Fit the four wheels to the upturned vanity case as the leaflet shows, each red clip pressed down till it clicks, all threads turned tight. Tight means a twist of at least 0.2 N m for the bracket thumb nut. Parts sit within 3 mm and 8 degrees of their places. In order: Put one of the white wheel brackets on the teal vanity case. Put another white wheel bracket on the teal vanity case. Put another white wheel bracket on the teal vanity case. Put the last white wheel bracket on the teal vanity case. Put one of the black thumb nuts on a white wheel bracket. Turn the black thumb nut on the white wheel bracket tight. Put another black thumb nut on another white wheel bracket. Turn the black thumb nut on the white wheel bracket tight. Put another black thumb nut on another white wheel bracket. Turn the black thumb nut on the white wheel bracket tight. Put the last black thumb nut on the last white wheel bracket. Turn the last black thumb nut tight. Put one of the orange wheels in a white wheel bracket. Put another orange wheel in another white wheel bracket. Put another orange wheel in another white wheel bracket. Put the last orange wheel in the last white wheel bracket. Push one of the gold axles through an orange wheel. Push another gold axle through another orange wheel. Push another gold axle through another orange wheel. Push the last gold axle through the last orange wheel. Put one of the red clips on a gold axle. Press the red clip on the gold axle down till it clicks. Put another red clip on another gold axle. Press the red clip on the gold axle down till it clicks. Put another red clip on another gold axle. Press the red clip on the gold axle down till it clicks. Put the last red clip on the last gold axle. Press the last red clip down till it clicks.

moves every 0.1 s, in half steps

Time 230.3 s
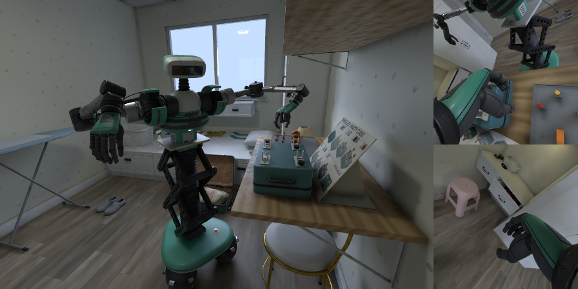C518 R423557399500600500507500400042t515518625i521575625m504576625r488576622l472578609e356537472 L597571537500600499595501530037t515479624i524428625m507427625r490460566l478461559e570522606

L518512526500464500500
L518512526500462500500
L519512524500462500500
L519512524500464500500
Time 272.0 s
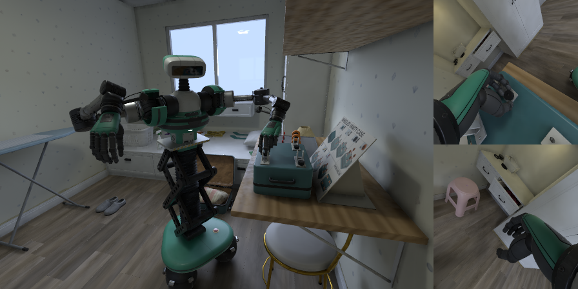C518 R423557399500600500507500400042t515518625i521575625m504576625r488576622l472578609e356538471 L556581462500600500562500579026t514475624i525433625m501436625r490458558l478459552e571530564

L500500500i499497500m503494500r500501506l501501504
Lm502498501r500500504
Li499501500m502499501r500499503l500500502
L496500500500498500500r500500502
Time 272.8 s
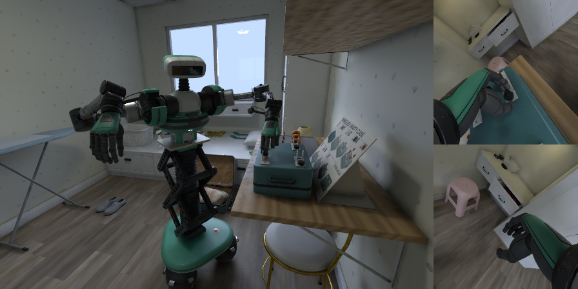C518 R423557399500600500507500400042t515518625i521575625m504576625r488576622l472578609e356538472 L555582462500600500534499594032t515476625i523430625m508429625r490459565l478460559e572524569

L504498497500416500500m499501500
L511500497500414500500m497502500e492472493
L520500497500412500500m496503500e495496484
L514506499501408503500m497501500
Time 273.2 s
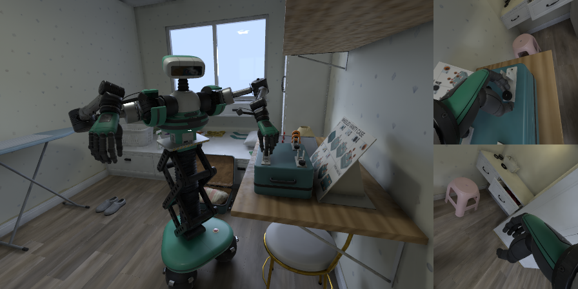C518 R422557399500600500507500400042t515518625i521575625m504576625r488576622l472578609e356538471 L555581463500600500467500594031t515476625i523431625m508430626r490460566l478460559e570517568

L504500497502402501500m498501500
L496500500503398499500m499500500e467480427
L494498499501396498500
L498498499503396499500
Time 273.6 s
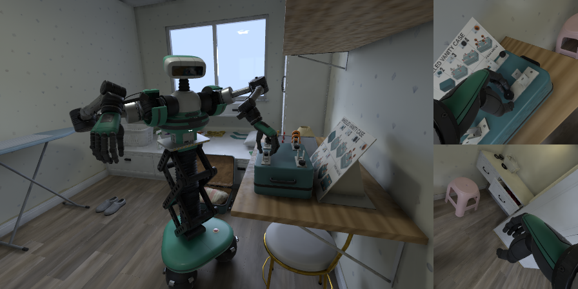C518 R422557399500600500507500400042t515518625i521575625m504576625r488576622l472578609e357539471 L556582462500600499412500547031t515476625i523431625m506431626r490460566l478460559e564514554

L500500500504398500500t500498500m501501500e447498417
L501504503504398500500t500494500i500504501m501505500
L499502502504398500500t500494500e444518426
L495502502504426500500t500494500i500505500m500506500
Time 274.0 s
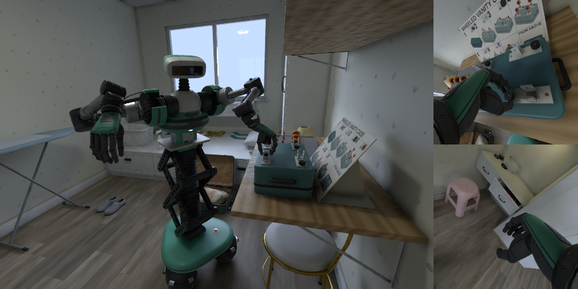C518 R423557399500600500507500400042t515518625i521575625m504576625r488576622l472578609e356538471 L556581462500600499404500473024t514473625i523433626m507434626r490460566l478460559e553516537

L496500500503466499500t501500500i500507500m500506500
Li500502500m500506500
Lt501496499i500502499m500501499
Lt502482495i499508497m499506496r500500499l501500499
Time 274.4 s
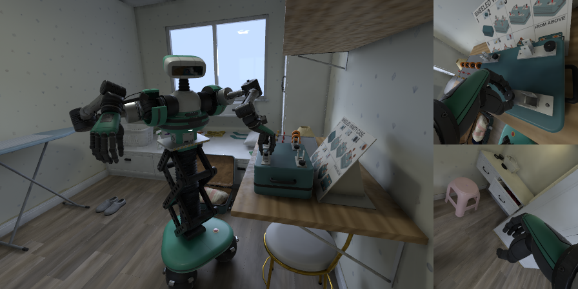C518 R423557399500600500507500400042t515518625i521575625m504576625r488576622l472578609e356538471 L556581462500600500409500459020t515472625i524436626m507439626r490460566l478460559e551517534

Lt503471489i498514495m499511494r500500497l501500497
L500498500t504466485i497518493m499515492
Lt504468486m499514493r500500497l501500498
Lr500500497l500500498
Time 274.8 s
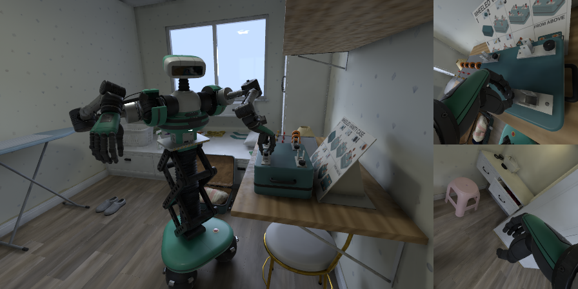C518 R422557398500600500507500400042t515518625i521575625m504576625r488576622l472578609e356538471 L555582462500600501409500459015t515468624i524436625m506440624r490460563l479460556e551517534

Ll500500498
Lr500500497l500500498
L502496501
Lr500499497l500499498
hold
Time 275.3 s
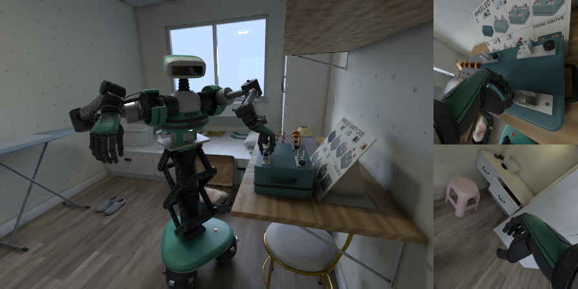C518 R422557398500600500507500400042t515518625i521575625m504576625r488576622l472578609e356538471 L555582462500600500409500459015t515468624i524436625m506440624r490460559l479460553e551517534

hold
L502496501498530499500t504468486m500513494r500499499l500499499
L502496501497558501500e529476539
L502494501497570501500
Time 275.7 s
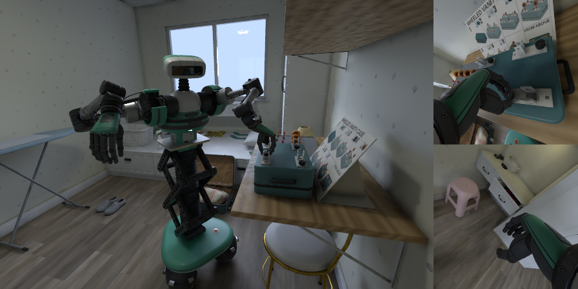C518 R422557398500600500507500400042t515518625i521575625m504576625r488576622l472578609e356538471 L556582462500600500402500479015t514468624i524436625m506440625r490459557l478459552e554515538

L501494498498572499500r499499499
L501494498498572499500
L499494497499570502500e533488557
L499494497499570502500
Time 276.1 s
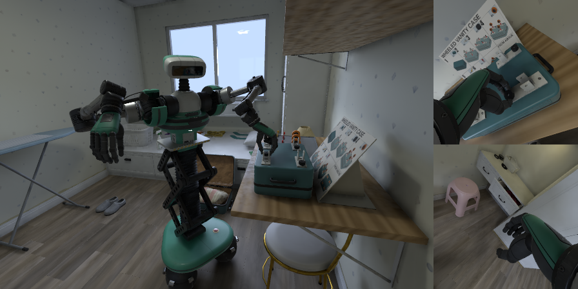C518 R423556399500600500507500400042t515518625i521575625m504576625r488576622l472578609e357538471 L556582463500600501405500532015t514468624i524437625m506440625r490458556l478458551e561513549

L498494499498570499500
L496494498498570499500
L496492498497570501500e525508555
L496492498499570502500e520508547
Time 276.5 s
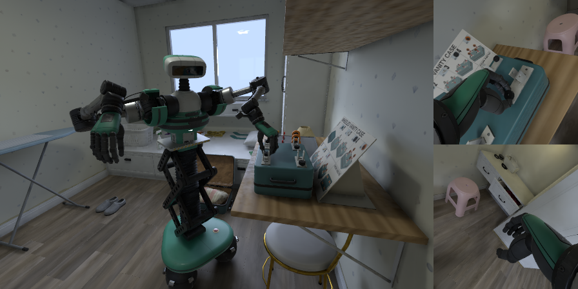C518 R423557399500600500507500400042t515518625i521575625m504576625r488576622l472578609e357538471 L556582462501600501430500571015t514468624i524437625m506440625r490458556l478458551e567514561

L496492500499570502500e517510544
L496492500497570501500
L495492502497572501500
L495492502499572502500
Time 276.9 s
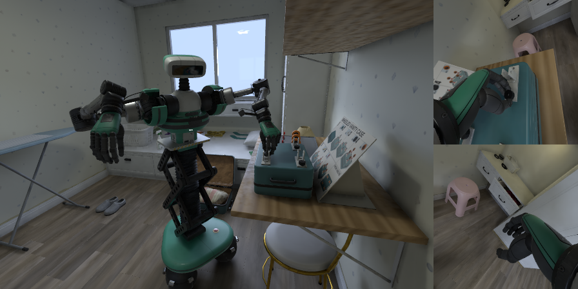C518 R423557398500600500507500400042t515518625i521575625m504576625r488576622l472578609e356538472 L557582462501600500475500597015t514468624i524436625m506439625r490458556l478458551e571518569

L495492502499572502500
L492492502499572502500
L494492503499572502500
L491492504500572500500i497520492r500499499l500500499
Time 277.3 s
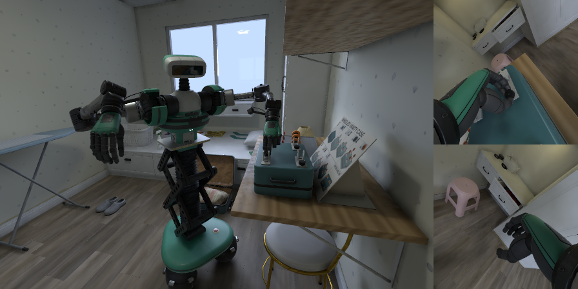C518 R423557398500600500507500400042t515518625i521575625m504576625r488576622l472578609e356538472 L557582462501600499533501594015t519467624i523434626m506440625r490458556l478458551e572526569

L489492503502568501500
L488492505503546504500t496471486i498524491
hold
hold
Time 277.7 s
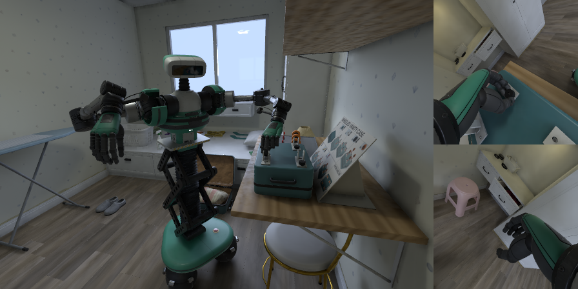C518 R423557398500600500507500400042t515518625i521575625m504576625r488576622l472578609e356538472 L557582461500600499561501579015t521467624i523433626m506441625r490457556l478458551e571531564

L489492508502502501500t495470486i497523492
L497496505500500500500
hold
Lt494470487m499511494
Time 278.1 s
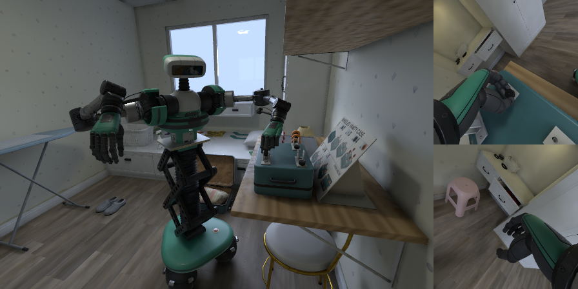C518 R423557398500600500507500400042t515518625i521575625m504576625r488576622l472578609e356538472 L557582461501600498561501580015t520467624i523433626m506441625r490457556l478458551e571531564

hold
L499498502500500500500t493470487
hold
Lt493470486
